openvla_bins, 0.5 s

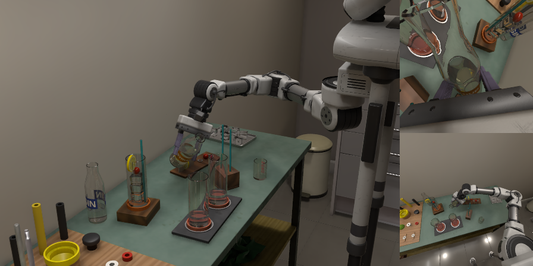R -49 71 1667, -31 95 -2, -90 -30 -30, 56. Base. Camera 1701, -1 -92 -39

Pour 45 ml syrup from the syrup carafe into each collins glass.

150 125 114 165 99 132 108 128 128 128
